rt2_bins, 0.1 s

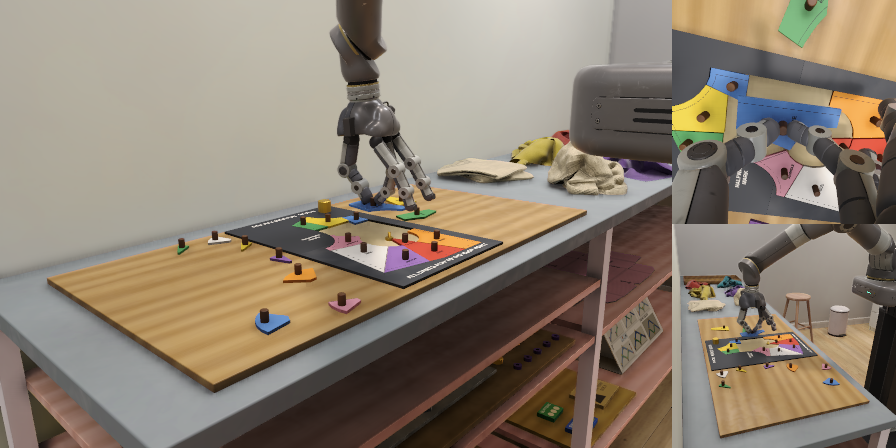R 653 -21 84, -2 -9 -100, -95 -30 5, 6, tips 0 -17 175, 30 100 174, 0 13 178, -30 94 176. Base. Camera -153 670 315, 77 -58 -26, -60 -80 -3

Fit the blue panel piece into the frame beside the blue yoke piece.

0 128 127 122 128 128 127 255 128 128 128 128 128 128 128 128 128 128 128 128 128 128 128
